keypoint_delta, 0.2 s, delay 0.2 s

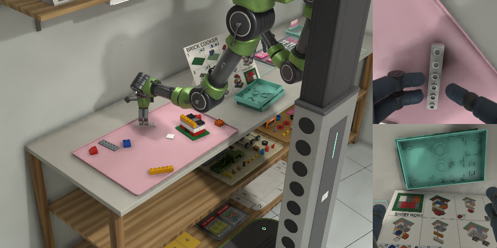R 352 1037 2296, 0 100 0, -61 0 -79, 126, tips 0 -75 146, 12 74 147, -12 74 147. L -170 1220 1976, 0 100 0, 2 0 100, 23, tips 0 21 129, 12 -19 130, -12 -20 130. Base. Camera 2034, 1 53 85, 100 -1 0

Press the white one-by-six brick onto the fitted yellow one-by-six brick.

R500500500500500500500500500i500500500m500500500 L500521499500500506499501497t500500500i500500500m500500500 B500500500
